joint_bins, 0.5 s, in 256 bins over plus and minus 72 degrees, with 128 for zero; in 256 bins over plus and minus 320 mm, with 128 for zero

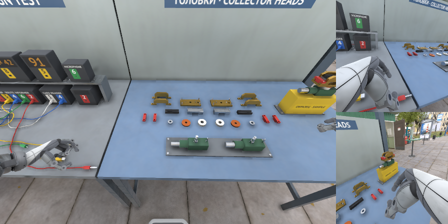R joints -33 65 27 138 32 -67 109, 448 -559 1046, 58 27 -77, 42 -91 0, 15, tips 16 29 122, 18 73 124, 7 47 80, -11 43 71. L joints -25 49 19 131 82 -58 22, 399 388 893, -1 -65 -76, -100 2 0, 27, tips 15 -20 123, 17 -80 124, 7 -47 80, -11 -43 71. Torso joints 735. Base. Head 0 46. Camera 131 0 1435, 70 0 -72, 0 -100 0

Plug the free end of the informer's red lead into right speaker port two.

128 128 128 128 128 128 128 36 128 128 128 128 128 128 128 128 128 128 128 128 124 124 125 129 125 131 124 37 128 126 128 128 130 128 128 128 128 128 128 128 128 128 128 128 128 128
